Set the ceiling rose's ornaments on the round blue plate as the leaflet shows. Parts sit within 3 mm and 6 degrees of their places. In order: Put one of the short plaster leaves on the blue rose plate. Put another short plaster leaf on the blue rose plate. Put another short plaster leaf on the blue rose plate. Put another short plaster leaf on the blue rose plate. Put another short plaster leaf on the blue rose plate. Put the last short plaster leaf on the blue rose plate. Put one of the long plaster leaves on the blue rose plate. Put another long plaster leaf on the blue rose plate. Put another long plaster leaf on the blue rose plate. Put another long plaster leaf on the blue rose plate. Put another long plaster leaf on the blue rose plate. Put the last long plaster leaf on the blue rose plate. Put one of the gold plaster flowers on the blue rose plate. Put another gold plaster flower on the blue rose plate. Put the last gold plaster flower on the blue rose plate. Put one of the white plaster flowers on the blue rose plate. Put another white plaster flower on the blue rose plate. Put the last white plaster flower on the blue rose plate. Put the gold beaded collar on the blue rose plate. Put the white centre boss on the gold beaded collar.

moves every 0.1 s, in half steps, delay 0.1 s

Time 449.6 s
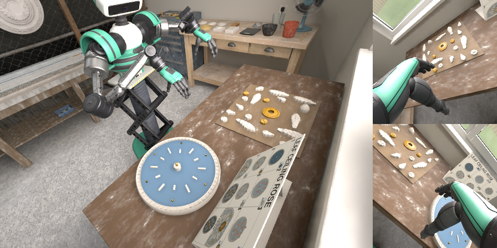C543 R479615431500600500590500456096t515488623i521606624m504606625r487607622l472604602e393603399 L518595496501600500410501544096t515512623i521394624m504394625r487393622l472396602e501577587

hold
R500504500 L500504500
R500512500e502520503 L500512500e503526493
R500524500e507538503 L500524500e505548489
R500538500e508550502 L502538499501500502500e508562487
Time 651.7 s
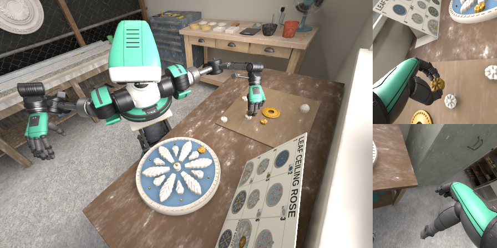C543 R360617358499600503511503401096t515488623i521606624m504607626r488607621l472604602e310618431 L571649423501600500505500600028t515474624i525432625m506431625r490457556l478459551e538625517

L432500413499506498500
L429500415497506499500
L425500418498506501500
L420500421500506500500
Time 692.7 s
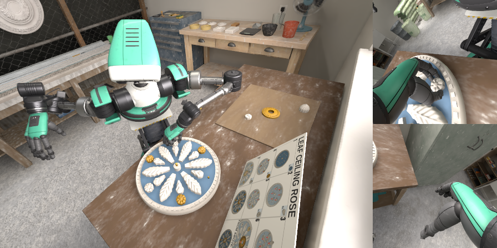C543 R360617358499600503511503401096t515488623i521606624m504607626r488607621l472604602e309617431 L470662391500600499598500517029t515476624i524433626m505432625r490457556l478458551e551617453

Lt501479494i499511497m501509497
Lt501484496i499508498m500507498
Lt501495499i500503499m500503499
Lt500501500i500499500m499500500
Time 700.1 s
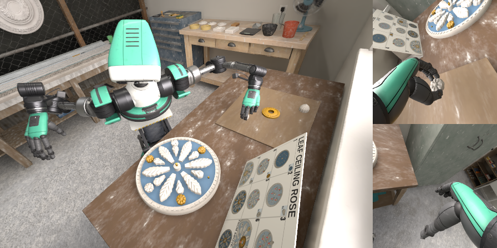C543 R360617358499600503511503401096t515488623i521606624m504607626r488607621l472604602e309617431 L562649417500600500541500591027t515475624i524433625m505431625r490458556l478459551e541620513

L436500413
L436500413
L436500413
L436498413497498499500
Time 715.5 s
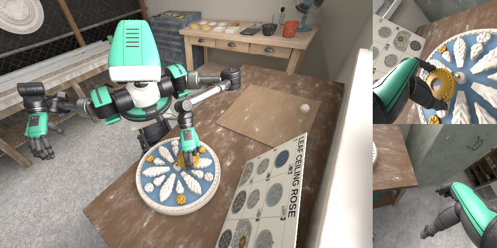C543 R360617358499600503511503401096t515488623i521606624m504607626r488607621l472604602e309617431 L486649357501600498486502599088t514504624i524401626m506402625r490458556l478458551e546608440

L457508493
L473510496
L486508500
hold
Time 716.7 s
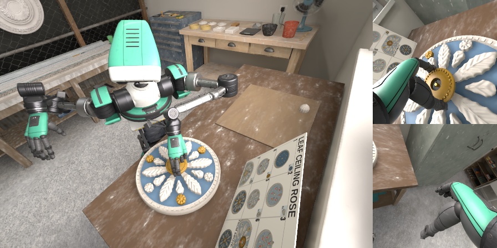C543 R360617358499600503511503401096t515488623i521606624m504607626r488607621l472604602e309618431 L475656355500600498487502599088t514504624i524401626m506402625r490458556l478458551e541610431

L500514500
L500512500
L500508500
hold
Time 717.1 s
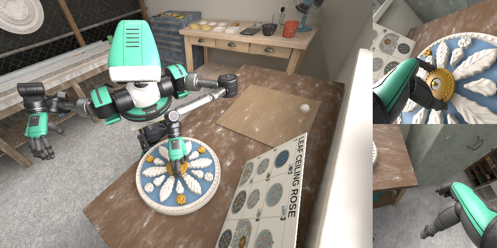C543 R360617358499600503511503401096t515488623i521606624m504607626r488607621l472604602e309618431 L475659355500600498487502599088t514504624i524401626m506402625r490458556l478458551e541611431

hold
Lt501484501i499505501m500507500
Lt500501500i500499500m500501500
L500500500502500499500m500499500
Lt500501500i500498499m500498500
Lm500498500
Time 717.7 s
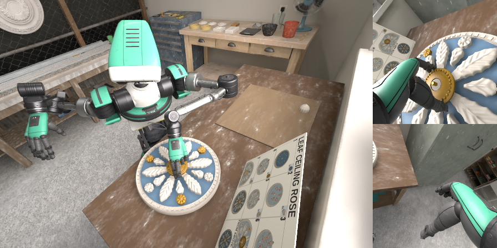C543 R360617358499600503511503401096t515488623i521606624m504607626r488607621l472604602e309618431 L475659355501600498487502599092t514507624i524400626m506401625r490458556l478458551e541611431

Lt500501500m500497500
Lt501505499i500496499m500494500r500500503l500501503
Lt501505499i500493498r500501504
Li500492498r501503504l501502506
Lt500501500i500496499r500501505
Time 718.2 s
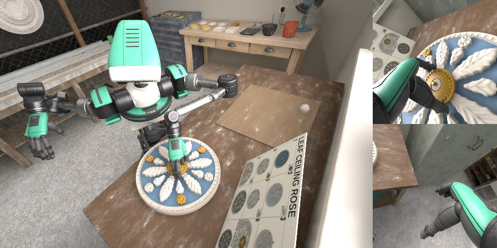C543 R360617358499600503511503401096t515488623i521606624m504607626r488607621l472604602e309618431 L475659355501600498487502599096t515512623i524398625m506395626r490458559l478459553e541611431

Lt500499501r500500504l500500503
Lr500499503l500500502
Lr500500502
Lr500500502l501500501
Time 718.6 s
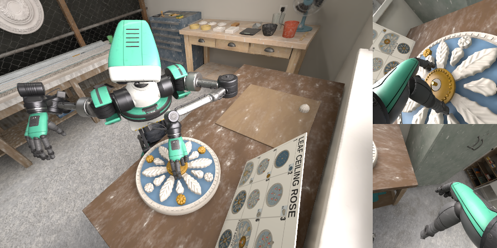C543 R360617358499600503511503401096t515488623i521606624m504607626r488607621l472604602e309618431 L475659355501600498487502599096t515512623i524394624m506394625r490459565l479461559e541611431

Ll501500501
Lr500500501
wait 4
L501492502
L501476502
L512460507500496500500t500490501i500509501m500505499
L536452517500492500500t500484501i500515501m500511500
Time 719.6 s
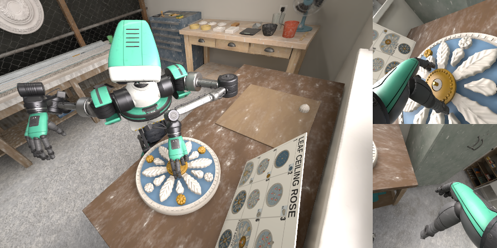C543 R360617358499600503511503401096t515488623i521606624m504607626r488607621l472604602e309618431 L475656355501600498487502599096t515512623i524394624m506394625r490459566l479461559e541609432

L563460530500486500500t500485501i500514501m500512500
L583476541500482500500t500488500i500512500m500513500e536494572
L593492546500480500500i500505500m500512500e537500584
L596496546500478500500i500504500m500505500e532504587
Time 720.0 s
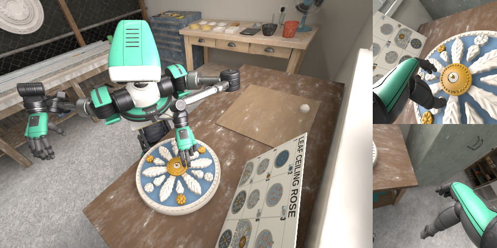C543 R360617358500600503511503401096t515488623i521606624m504607626r488607621l472604602e309618431 L487649361501600498478502597070t515495624i523411626m506408625r490459566l479461559e546608441

L599500547502478499500t500498500i501500500m501500500
L598500545502478499500t500494500i500503500m500501500r500500499
L596500546502478499500t499500500i500501500m500502500r500500501
L596498546502478499500t500497500i500502500r500501500
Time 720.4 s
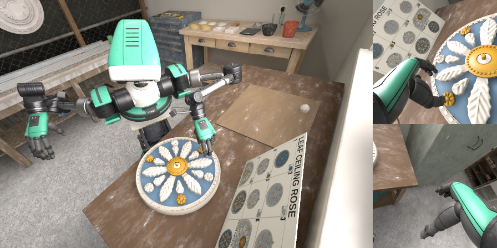C543 R360617358500600503511503401096t515488623i521606624m504607626r488607621l472604602e309617431 L508649371501600497462503593060t515489624i524415626m506413625r490459566l479461559e552611461

L597498548502480499500t500503500i500500499r500500501
L597498548502480499500i500500499m500501500
L596500546502478499500i500499500
L596500546500478500500
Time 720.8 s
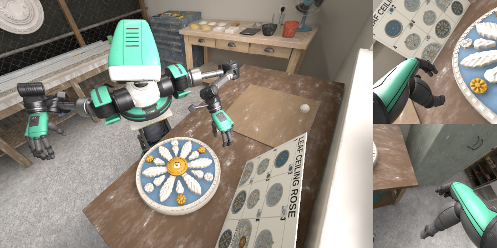C543 R360617358500600503511503401096t515488623i521606624m504607626r488607621l472604602e309617431 L529649381501600498448502586059t515490624i524416625m506415625r490460566l479461559e553615479

L596498546500478500500
L596498546502478499500
L596500546502478499500
L596500546500478500500
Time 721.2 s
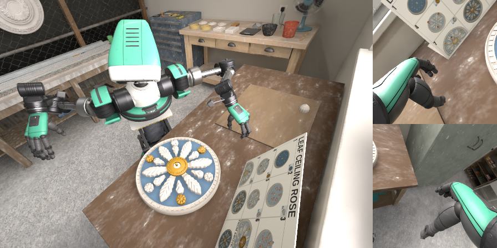C543 R360617358499600503511503401096t515488623i521606624m504607626r488607621l472604602e309617431 L549649391501600499435502576060t515490624i524415625m506416625r490460566l479461559e551617493

L596498546500478500500
L597498548502478499500
L597500548502478499500e490508524
L596498546500480500500e493510519
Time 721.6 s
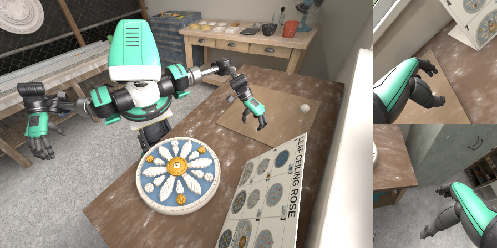C543 R360617358499600503511503401096t515488623i521606624m504607626r488607621l472604602e309617431 L570649401501600499423501564060t515490624i524415625m506416625r490460566l479461559e547619501

L595498545500480500500e496508515
L596498546499478498500e497502509
L596500546501478497500e499500506
L596500546502478499500e501498497
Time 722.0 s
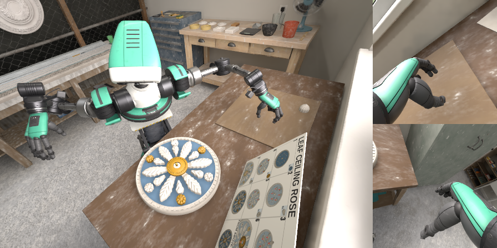C543 R360617358499600503511503401096t515488623i521606624m504607626r488607621l472604602e310618431 L591649411500600499414501552060t515490624i524415625m506416625r490460566l479461559e546620504

L596498546500478500500e504498492
L596498546500478500500e507498488
L595500545499478498500
L595498545501478497500
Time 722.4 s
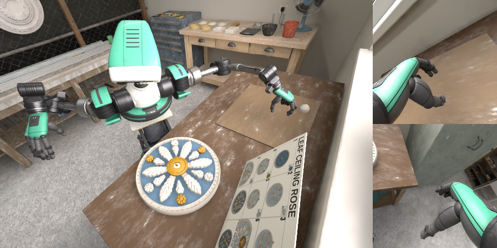C543 R360617358499600503511503401096t515488623i521606624m504607626r488607621l472604602e309618431 L614649423500600499406500535060t515490624i524415625m506416625r490460566l479461559e547619502

L595498545501478497500
L595500545500480500500
L595500545500480500500
L595500545501478497500e516486446
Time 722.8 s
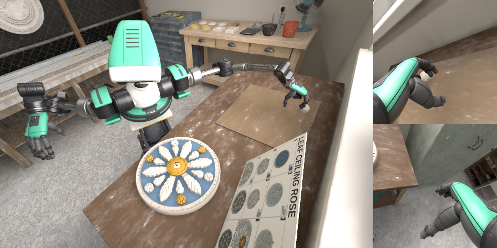C543 R360617358499600503511503401096t515488623i521606624m504607626r488607621l472604602e309618431 L635648433499600499402499520060t515491624i524415625m506416625r490460566l479461559e551618493

L584502540501480497500e514482442
L569502531501484497500e510482440
L551506521501488497500
L535508513501492497500
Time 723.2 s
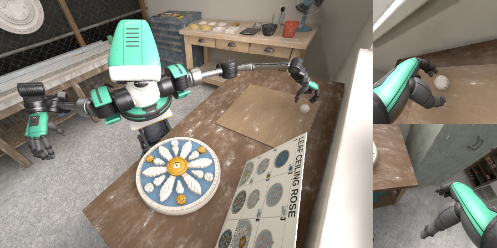C543 R360617358499600503511503401096t515488623i521606624m504607626r488607621l472604602e309617431 L652649442499600499400499507060t515491624i524415625m506416625r490460566l479461559e553615480

L522508507
hold
hold
hold
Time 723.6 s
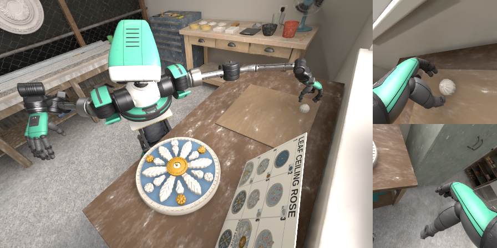C543 R360617358499600503511503401096t515488623i521606624m504607626r488607621l472604602e309617431 L656651443500600499400500504060t515491624i524415625m506416625r490460566l479461559e553615476

hold
L501502497500508500500
L501504497500516500500
L501506497500518500500
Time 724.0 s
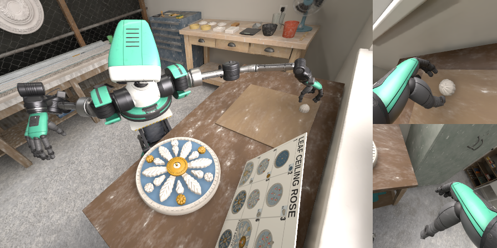C543 R360617358499600503511503401096t515488623i521606624m504607626r488607621l472604602e309617431 L656651443500600500400500508060t515491624i524415625m506416625r490460566l479461559e553615477

L501508497500518500500
L501516497500512500500
L500524500
L500532500
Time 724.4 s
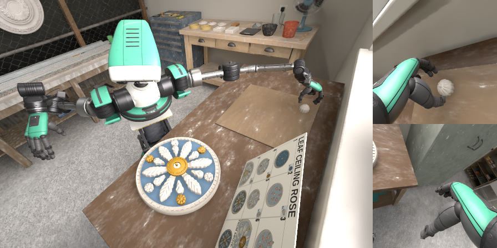C543 R360617358499600503511503401096t515488623i521606624m504607626r488607621l472604602e309617431 L656654442500600500402500519060t515491624i524415625m506416625r490460566l479461559e554616477

L500536500
L500534500
L499530503
L500522500
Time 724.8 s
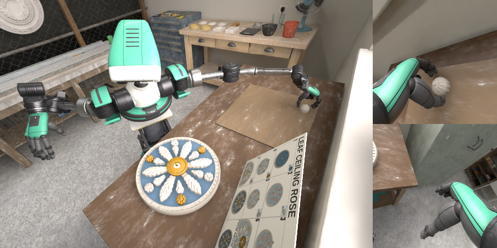C543 R360617358499600503511503401096t515488623i521606624m504607626r488607621l472604602e309617431 L656660442500600500402500518060t515491624i524415625m506416625r490460566l479461559e554618478

L500516500
hold
hold
hold
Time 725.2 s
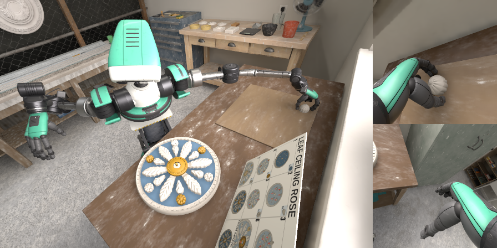C543 R360617358499600503511503401096t515488623i521606624m504607626r488607621l472604602e309617431 L656664442500600500402500518060t515491624i524415625m506416625r490460566l479461559e554619478

Lt500494500i500506500m500506500
Lt500488500i500512500m500511500
Lt500488500i500512500m500512500
Lt500499500i500501500m500501500
Lt500493499i499502500m500502499r500500498l500500499
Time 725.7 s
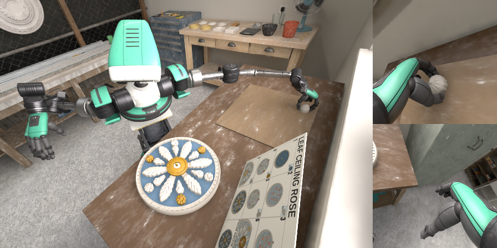C543 R360617358499600503511503401096t515488623i521606624m504607626r488607621l472604602e309617431 L656664442500600500402500518043t515482625i524425625m506425626r490460566l479461559e553619479

Lt501481496i499507498m500507497r500500497l500500497
Lt502472493i499513497m500513496r500500497
Lt502475493i499513497m500513496r500500497l501500497
Lt502473493i498515497m500516496r500500497
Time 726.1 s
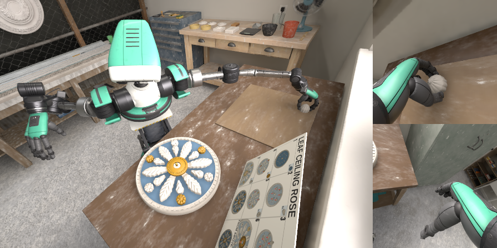C543 R360617358499600503511503401096t515488623i521606624m504607626r488607621l472604602e309617431 L656664442500600500402500518040t515480624i524425625m506424625r490460564l479461557e553619479

Lr500500497l501499498
Lr500500497l500500498
Ll500500498
Lr500499497l500500498
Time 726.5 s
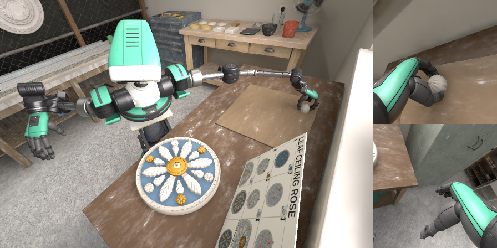C543 R360617358499600503511503401096t515488623i521606624m504607626r488607621l472604602e309617431 L656664442500600500402500518039t515480624i524426625m506425625r490460560l479460554e553619479

L500490500
L500474500
L489454495500502500500r499499498l500499499
L474436486500504500500
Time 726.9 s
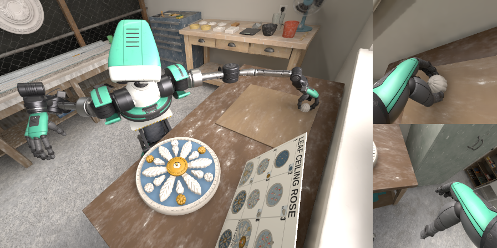C543 R360617358499600503511503401096t515488623i521606624m504607626r488607621l472604602e309617431 L656662442500600500402500518039t515480624i524426625m506425625r490459558l479460552e554619478

L451436477500506500500
L426454465500508500500r500498499l500499499
L410476459500510500500
L404492454498510501500
